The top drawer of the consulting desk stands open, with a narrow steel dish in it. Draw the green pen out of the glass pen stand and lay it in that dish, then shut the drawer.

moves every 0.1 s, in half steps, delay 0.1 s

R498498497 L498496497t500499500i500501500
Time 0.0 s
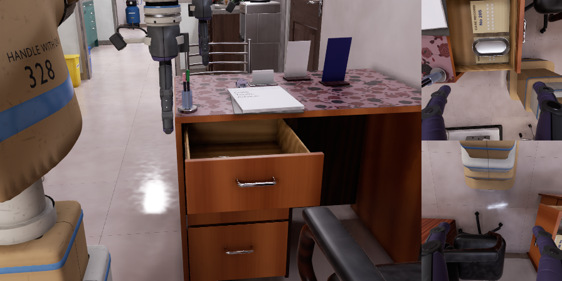C521 R479552423500600500491500600126t500426646i500574647e481473371 L492546532500600500509500400126t500575646i500426647e469463483

L498498504501500497500t500488500i500512500
L498502515503498493500i500512500
L495508536505498485500t500489500i500511500
L494514558507496477500t500493500i500511500
L494518570510494470500t500494500i500511500
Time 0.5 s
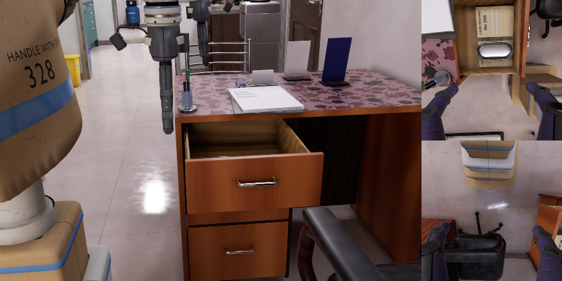C521 R479552423500600500491500600126t500426646i500574647e481473371 L492548540510599503511502401102t500560646i500441647e469464487

L495518574510494468500t500495500i500511500
L495516574512494466500t500494500i500511500
L493516571512494466500t500493500i500511500
L491514569511494465500t500492500i500511500e483506567
L489512566511494465500t500492500i500511500e476506574
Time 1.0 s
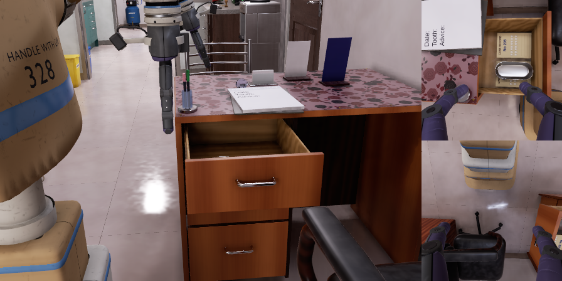C521 R479552423500600500491500600126t500426646i500574647e481473371 L492553560538591513518506402075t500550647i500458647e467466503

L491510560510494463500t500492500i500512500
L489510554508494464500t500492500i500506500
L484508550508494464500t500493500i500505500
L484506546508496464500t500489500i500504500
L480506543508496464500t500497499i500506499e441522582
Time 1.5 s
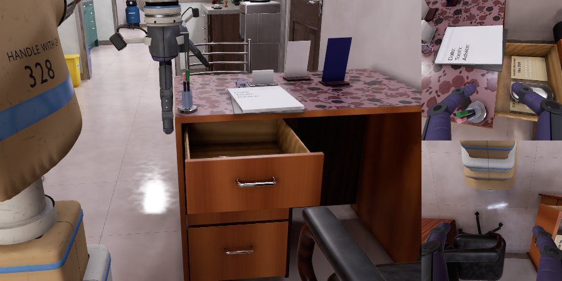C521 R479552423500600500491500600126t500426646i500574647e481473370 L489556576564574522525507403051t500537647i500469647e458469523

L477506538508496464500t500489498i500520495e424522586
L474506533508496464500t500496499i500505499e411526584
L471504530508496464500t500488498i500512497e402536581
L468506525507496462500t500500501i500490502e396548575
L464506518507496462500e397562565
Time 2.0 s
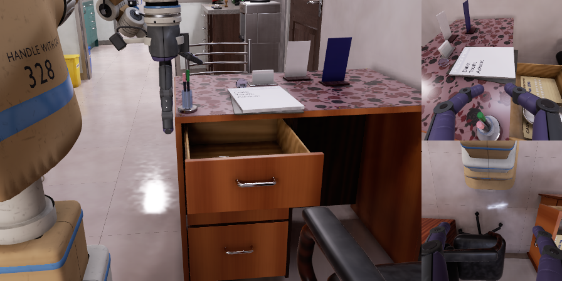C521 R479551423500600500491500600126t500426646i500574647e481473370 L483558585583548529531504405027t500525645i500481645e434477544

L463506512506498465500e403570552
L463506509506498468500e410576540
L469506503505498473500e429564526
L477504498503498482500e452546514
L487500499501500490500
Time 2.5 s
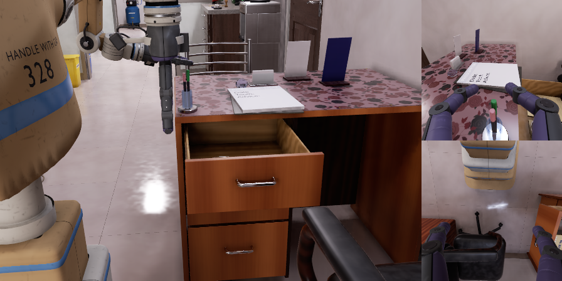C521 R479552423500600500491500600126t500426646i500574647e481473370 L475560588592524532533500406041t500529646i500471646e414493553

L493498497
L496496498502500499500
hold
Lt500499500i500501500
L500500496t500495500i500505500
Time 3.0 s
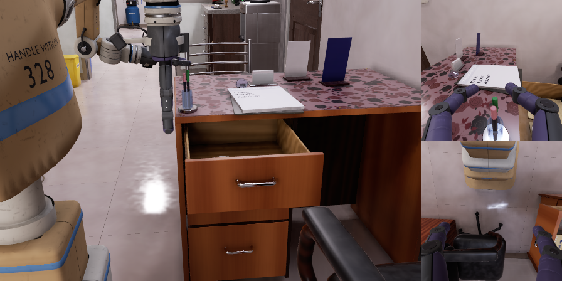C521 R479552423500600500491500600126t500426646i500574647e481473370 L475560588592522532533500406041t500529646i500471646e412494553

L500504496
L501514494t500495500i500505500
L501522494t500495500i500504500
L501526494t500495500i500504500
L500522496t500495500i500504500
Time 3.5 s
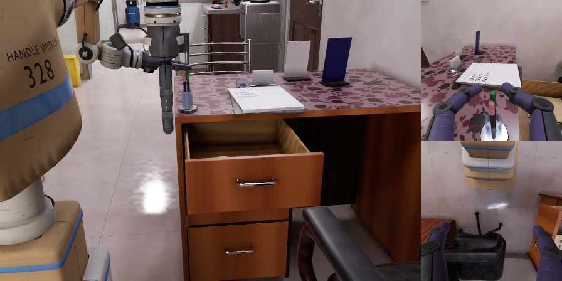C521 R479552423500600500491500600126t500426646i500574647e481473370 L475565587592522532533500406026t500521646i500478646e410499554

L498518497t500495500i500504500
L497510499t500495500i500504500
L499504498t500495500i500504500
Lt500495500i500504500
Lt500495500i500504500
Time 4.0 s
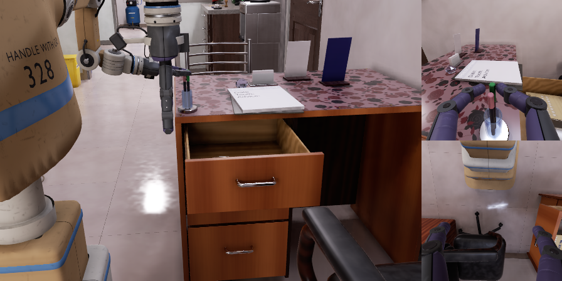C521 R479552423500600500491500600126t500426646i500574647e481473370 L476569587592522532533500406013t500513646i500484646e409502554

L498496497t500495500i500504500
Lt500495500i500504500
Lt500499500i500501500
L501490497t500495497i500509496
L501480497t500491495i500516493
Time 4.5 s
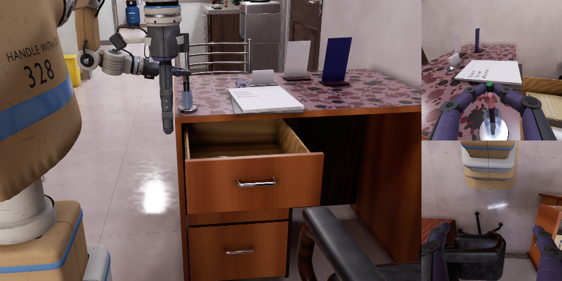C521 R479552423500600500491500600126t500426646i500574647e481473370 L476569587592522532533500406007t500509646i500486647e409502554

L498462497t500488494i500519491
L498442497
L501430497e518444491
L501428497i500518492e509440487
L499438498e509450487
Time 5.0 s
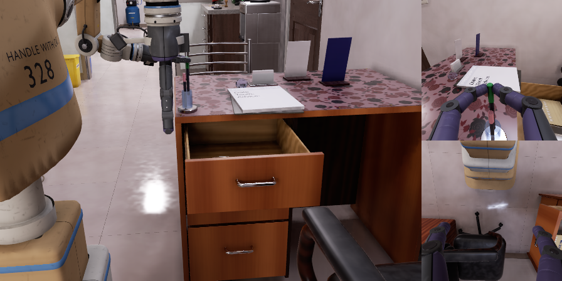C521 R479552423500600500491500600126t500426646i500574647e481473370 L476554587592523532533500406004t500508645i500487646e413488552

L499458498e504468491
L499476498
L499488498
hold
hold
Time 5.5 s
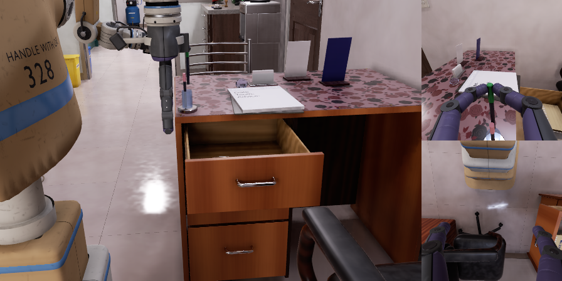C521 R479552423500600500491500600126t500426646i500574647e481473370 L476549587592523532533500406004t500508645i500488646e414483551

hold
hold
L498496497
L497494495
hold
L497494495
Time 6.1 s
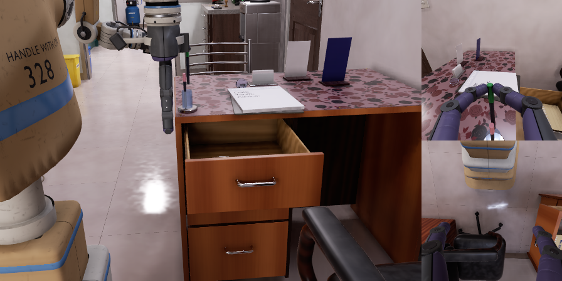C521 R479552423500600500491500600126t500426646i500574647e481473370 L476549587592522532533500406004t500508645i500488646e414483550

hold
hold
L504498495497500502500
L508502490489500505500
L518508484479498508500
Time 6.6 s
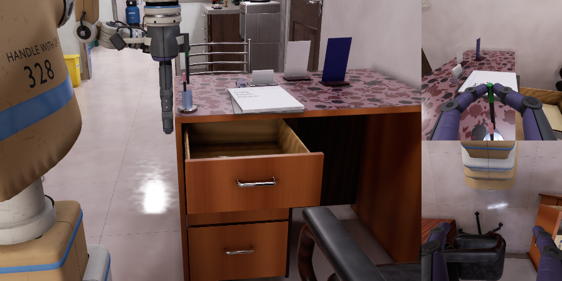C521 R479552423500600500491500600126t500426646i500574647e481473370 L477549586592524532533498406004t500508645i500488646e415482550

L525512480474496512500
L529516475469496515500
L530516472467496516500e549466476
L527518471467494519500e557468474
L527522471467492519500
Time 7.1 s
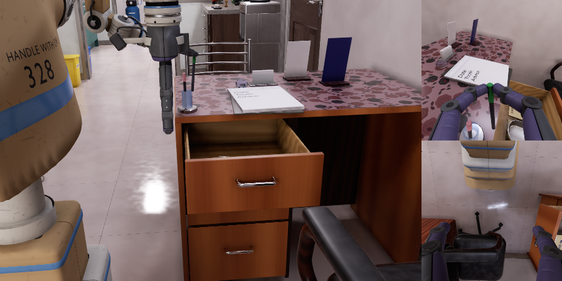C521 R479552423500600500491500600126t500426646i500574647e481473370 L484554581587542526538478410004t500508645i500488646e425473545

L527522471467490519500
L522520472470490519500
L521520470470490519500
L521522470470488519500
L521522470471486521500
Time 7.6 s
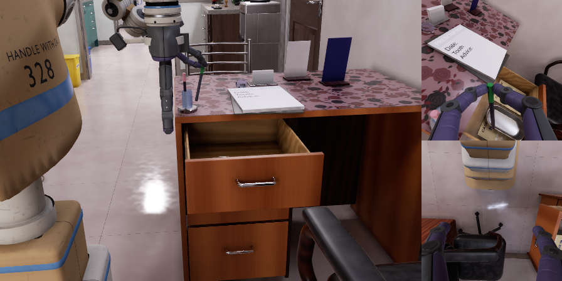C521 R479552423500600500491500600126t500426646i500574647e481473370 L491562573576562518551461423004t500508645i500488646e436468538

L520522471471486521500
L517522470472484520500
L516524469473484521500
L516522469473484521500
L516524469475482520500e528506485
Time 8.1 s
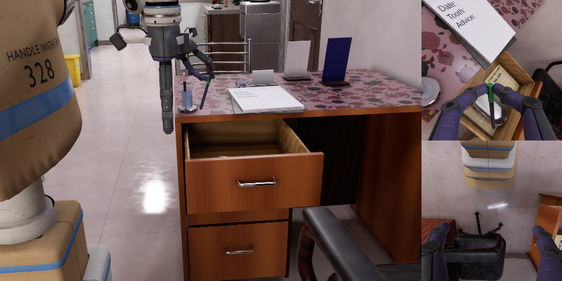C521 R479552423500600500491500600126t500426646i500574647e481473370 L496570566561579510568454443004t500508645i500488646e446466531

L514524470476480522500e533510481
L512524471477482524500e548518472
L511524469477480524500e559526466
L511524469479480523500e557532467
L511524469480480524500e554538469
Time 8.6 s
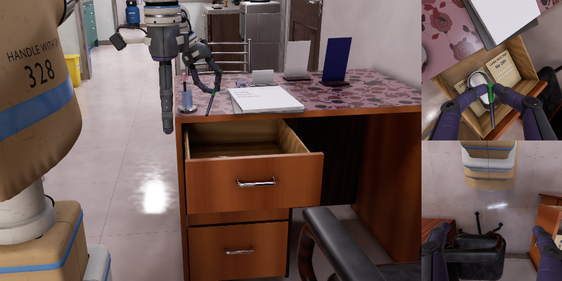C521 R479552423500600500491500600126t500426646i500574647e481473370 L500577558542591500586460467004t500508645i500488646e458471523

L511526469481480526500e547542473
L510526468483478525500e542544476
L509526469484478524500e538548481
L507524470485478526500e532550487
L508524471485478526500e523550495
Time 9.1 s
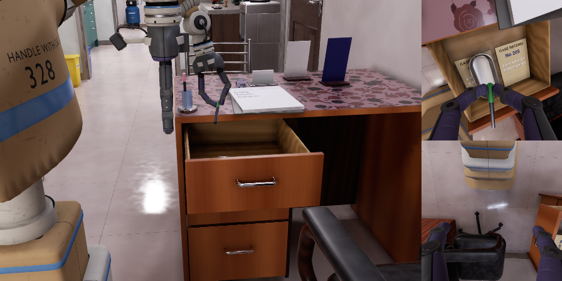C521 R479551423500600500491500600126t500426646i500574647e481473371 L502586550521597491597478490004t500508645i500488646e469482517

L508524471487478525500e517552501
L506522472489480524500e511550507
L503514479492486517500e505536508
L501506487496490509500e503528508
L499500494499496506500
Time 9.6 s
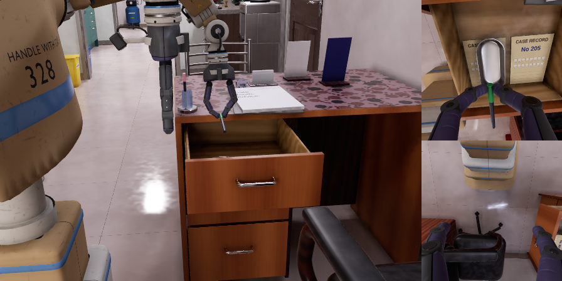C521 R479552423500600500491500600126t500426646i500574647e481473371 L504592544503599483600498508004t500508645i500488646e472491517

hold
hold
hold
R497506499e503516505 L498504497e500516504
R497518499e508536505 L498518497e504534502
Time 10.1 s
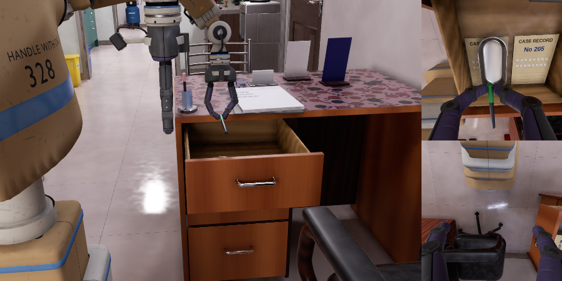C521 R479552423500600500491500600126t500426646i500574647e481474371 L504593543502598483600500509004t500508645i500488646e473493517

R498532497e508548505 L498534497e506550501
R498544497e507550503 L498544497e507558500
R498548497e507548503 L496546498e506560501
R498542497e504542502 L496538498e504552502
R498538497e504540502 L496536498e504548502
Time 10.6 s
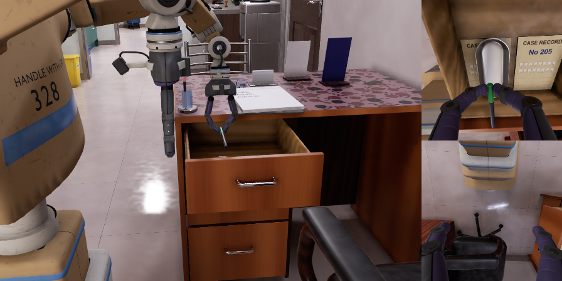C521 R479564423500600500491500600126t500426646i500574647e483486371 L504604543501598483600500509004t500508645i500488646e475506516

R496536498e504540502 L498534497500498500500e504548502
R497532499e502538503 L498532497e504546502
R499534498e501538502 L498534497e506546501
R498538497e503542501 L497538499e506550501
R498542497e506546501 L496540498e507554500
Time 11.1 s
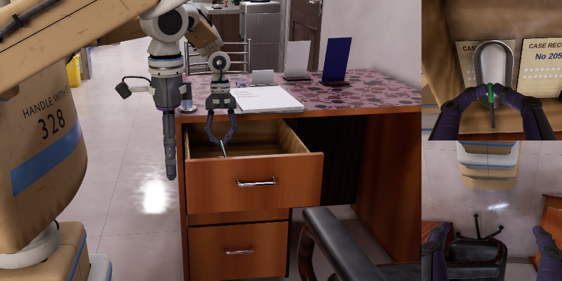C521 R479574423500600500491500600126t500426646i500574647e484497371 L504615543502598483600500510004t500508645i500488646e477518515

R496542498e506544501 L498538497e507554500
R496538498e504542502 L498536497e507552500
R498530497e503538501 L496530498e506548499
R499520498e500528500 L499518498e506538499
Le503526501
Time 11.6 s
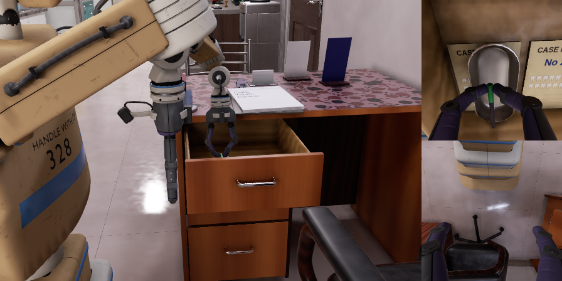C521 R479584423500600500491500600126t500426646i500574647e485507371 L504625543502598483600500510004t500508645i500488646e479529513

hold
hold
hold
hold
L498506497
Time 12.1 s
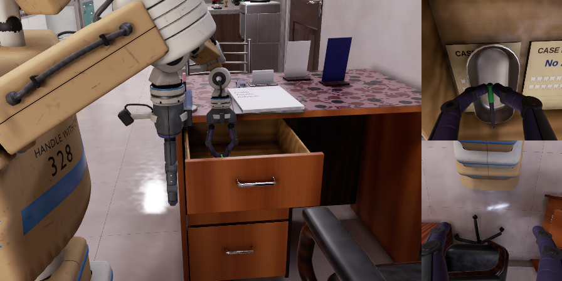C521 R479584423500600500491500600126t500426646i500574647e485507371 L504625543502598483600500510004t500508645i500488646e479530513

L498516497
L499534498500502500500
L500546500
L500544500
L499534498
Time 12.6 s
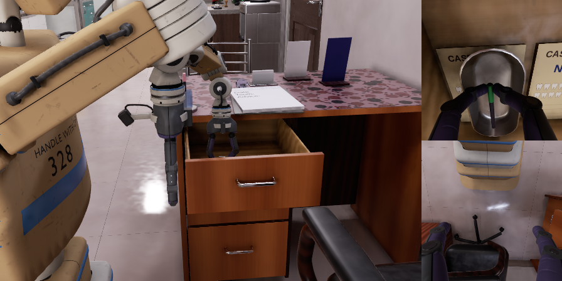C521 R479584423500600500491500600126t500426646i500574647e485507371 L505634544501598482600501509004t500508645i500488646e479538515

L498520497
L499510498
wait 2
Lt500492496i500514494
L496500498t500497499i500505498
Lt500501500i500499500
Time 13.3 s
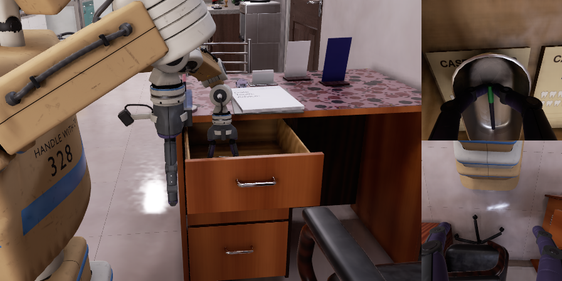C521 R479584423500600500491500600126t500426646i500574647e485507371 L505637543501598483600500509005t500509645i500487646e478540516

Lt500503500i500497500
Lt500503500i500497500
hold
L496498498
L496490498t500502501
L498476497i500497501
L499452491t500502500i500499500
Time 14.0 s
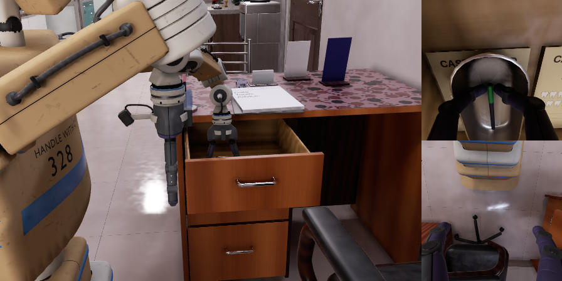C521 R479584423500600500491500600126t500426646i500574647e485507371 L505637544501598483600500509011t500512645i500484646e478539516

L503432482t500503500i500501500
L512422459t500503500i500501500
L522422437
L527422426500502500500
L528422421t500501500
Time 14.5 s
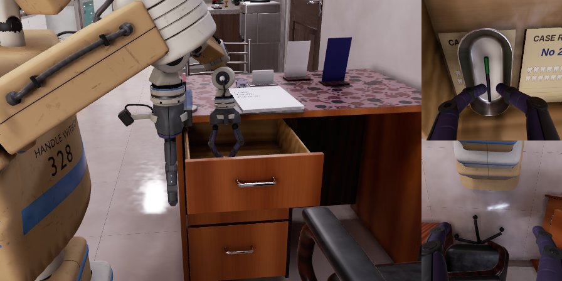C521 R479584423500600500491500600126t500426646i500574647e485507371 L509619534502599483600499509014t500515646i500484646e482524502

L529430418
L531436414e493446448
L534452408e492456453
L537464401
L538478398
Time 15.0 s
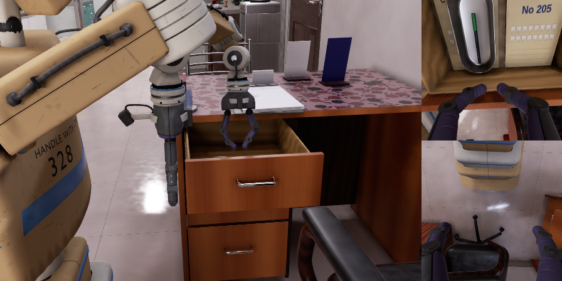C521 R479584423500600500491500600126t500426646i500574647e485507372 L518603512502599483600499508015t500516646i500484646e481512485

L535494402
L527532426
L513564454
L504562476
L499540491
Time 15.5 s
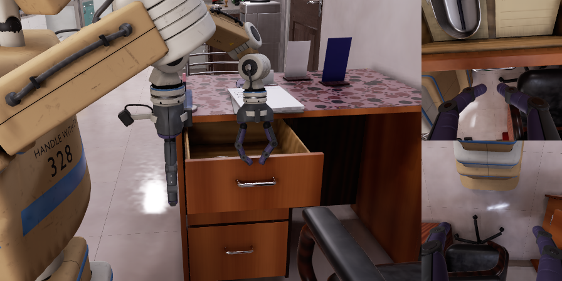C521 R479584423500600500491500600126t500426646i500574647e485507372 L525611492501599483600500508015t500516646i500484646e484518477

R496496498 L497518495
hold
hold
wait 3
L498496501
hold
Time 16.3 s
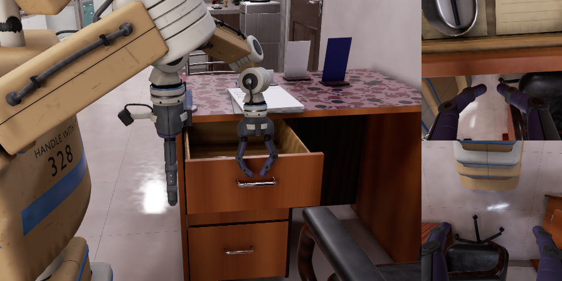C521 R479584423500600500491500600126t500426646i500574647e485507372 L525615492502598483600500508015t500516646i500484646e484520476

L497498499
hold
hold
L496496505
L497496514
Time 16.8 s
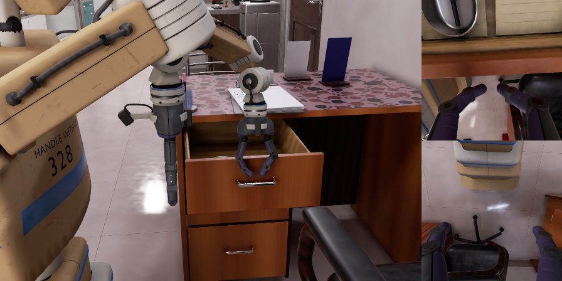C521 R479584423500600500491500600126t500426646i500574647e485507372 L525615493502598483600500508015t500516646i500484646e484520477

L494494528
L493494542504498500500
L492496562515498502500
R498498497 L491496576525500503500
L490496594534500502500t500498499i500503499
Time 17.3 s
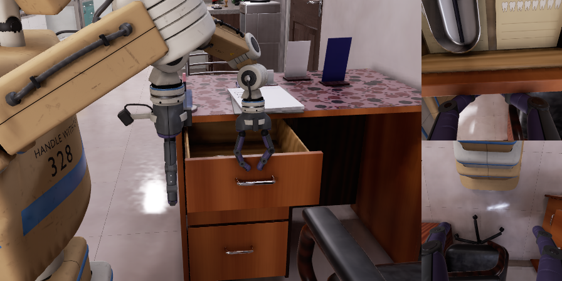C521 R479584423500600500491500600126t500426646i500574647e485507372 L524615506501600492600500509015t500516646i500484646e485521480

L490496596537500503500t500495498i500508497
L489496595540498503500t500494498i500509497
L490496596542498502500
L490496596540500503500
L490496596540500503500t500499500i500500501
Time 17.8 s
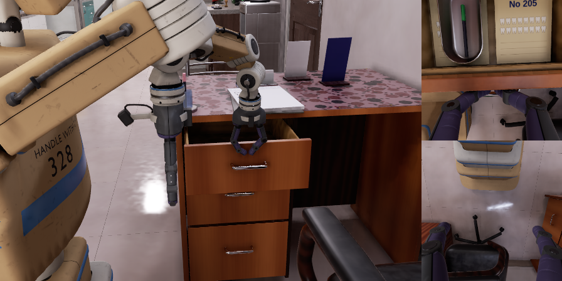C521 R479584423500600500491500600126t500426646i500574647e485507372 L522615532498596526600500509002t500511644i500492644e486527477

L490496594540500503500t500501501i500498502
L490496594540500503500t500502501i500496502
L489498592539500502500t500506502i500493502
L490498594539500502500t500507502
L492498588534500502500t500507502i500495501
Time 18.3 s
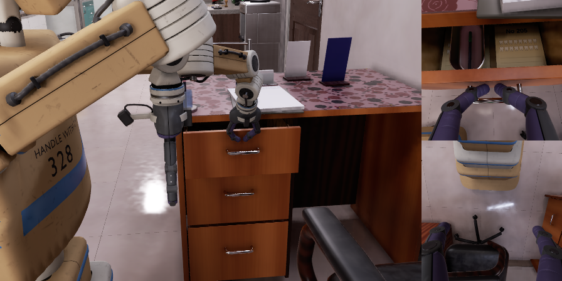C521 R479584423500600500491500600126t500426646i500574647e485507372 L520615558495582558600500509010t500514645i500487646e487539477

L490498582530500502500t500506502i500496501
L493498561519500500500
L495496541t500504502i500499501
L495496522
L497496511
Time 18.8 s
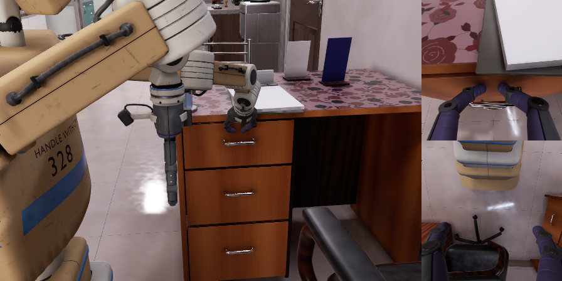C521 R479584423500600500491500600126t500426646i500574647e485507372 L518615573494572569600500509017t500517646i500484647e487545483

L499496506
L498496504502500499500
Lt500502501i500501499
hold
L498496501t500508500i500496499
L497494492497500499500t500523500i500482500
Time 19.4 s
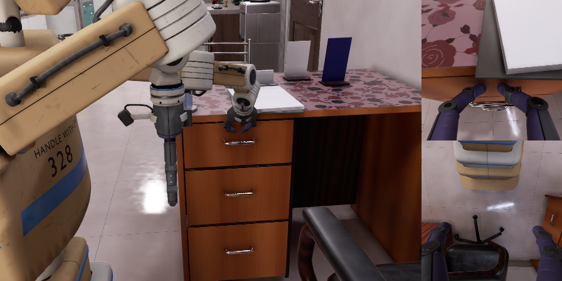C521 R479584423500600500491500600126t500426646i500574647e485507372 L518615573494572569600500508015t500516646i500484646e487546483

L500490477492500498500t500537498i500471500
L502486447483500499500t500544496i500464500
L505478421476500499500t500535498i500462500
L506476411473500498500t500521502i500469500
L503478415471498499500t500507503i500480499
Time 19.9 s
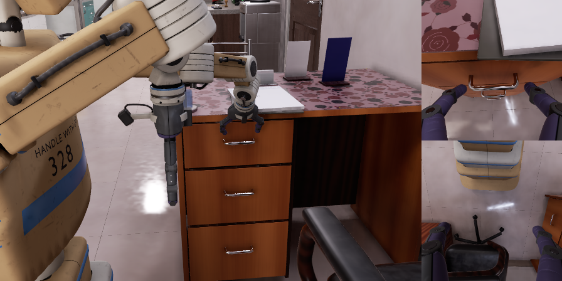C521 R479584423500600500491500600126t500426646i500574647e485507371 L520612562496580559600499508113t500569644i500440648e487537477

L502482435477498500500t500502501e496456500
L501490457486500500500t500503499
L500494477t500502499
hold
hold
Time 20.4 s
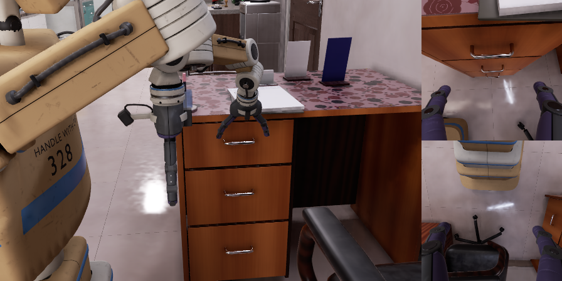C521 R479584423500600500491500600126t500426646i500574647e485507372 L520610549496588548600500509126t500575646i500426646e486531475

hold
hold
hold
hold
hold
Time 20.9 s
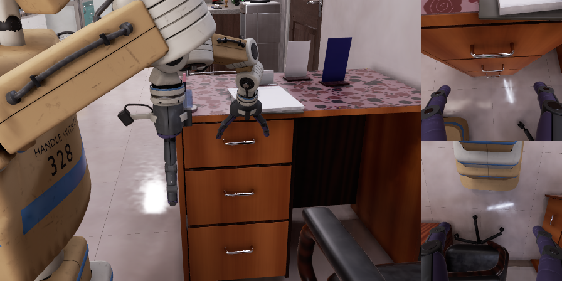C521 R479584423500600500491500600126t500426646i500574647e485507372 L520610549496588547600500509126t500575646i500426646e486531476

hold
hold
hold
hold
hold
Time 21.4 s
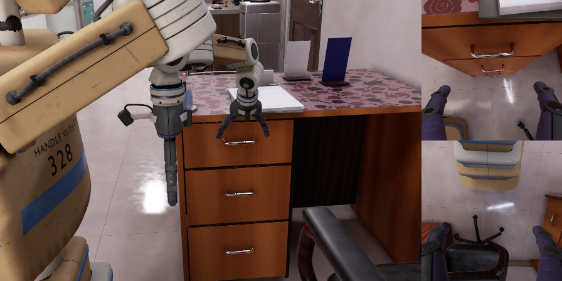C521 R479584423500600500491500600126t500426646i500574647e485507372 L520610549496588547600500509126t500575646i500426646e486531476

done
